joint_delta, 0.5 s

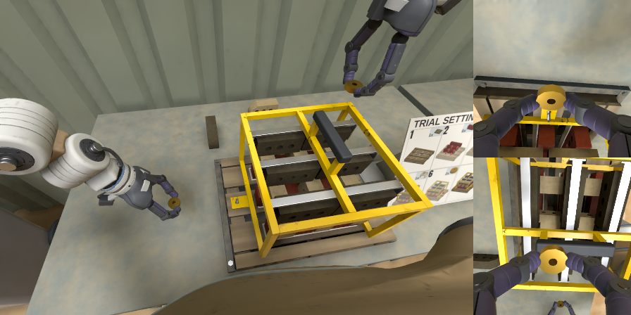R joints 157 40 -133 108 -80 48 -27, 334 -319 400, 1 7 -100, -99 14 0, 21, tips 0 -18 145, 0 19 145. L joints 97 23 -110 113 -47 0 -2, 338 64 143, 0 -42 -91, 100 0 0, 22, tips 0 19 145, 0 -19 146. Torso joints 599. Base. Camera 90 -13 610, 57 -19 -80, -31 -95 1

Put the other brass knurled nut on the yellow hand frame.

R500496505502501502508485t500528486i500459475 L500506499505501499497485t500486495i500520492 B486410419
